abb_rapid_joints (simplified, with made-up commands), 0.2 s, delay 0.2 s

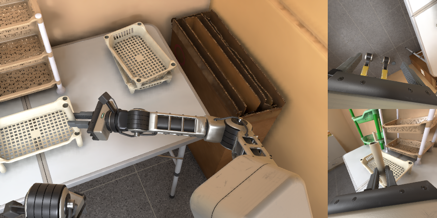R joints 32 53 -30 96 -145 31 -155, 628 -323 158, 93 16 -32, 17 -99 0, 18. L joints 108 11 -85 80 -74 101 -109, 440 -1 280, 0 0 -100, 0 -100 0, 110. Torso joints 282. Camera 220 128 1072, 16 -54 -83, -93 -36 6
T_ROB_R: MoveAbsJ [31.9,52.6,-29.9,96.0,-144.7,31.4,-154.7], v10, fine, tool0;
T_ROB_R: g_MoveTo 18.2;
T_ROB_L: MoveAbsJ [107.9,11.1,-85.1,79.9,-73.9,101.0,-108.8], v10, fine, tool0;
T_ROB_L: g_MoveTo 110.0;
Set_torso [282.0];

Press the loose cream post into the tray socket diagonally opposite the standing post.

T_ROB_R: MoveAbsJ [31.8,52.3,-30.0,95.5,-145.0,30.3,-155.0], v10, fine, tool0;
T_ROB_R: g_MoveTo 0.0;
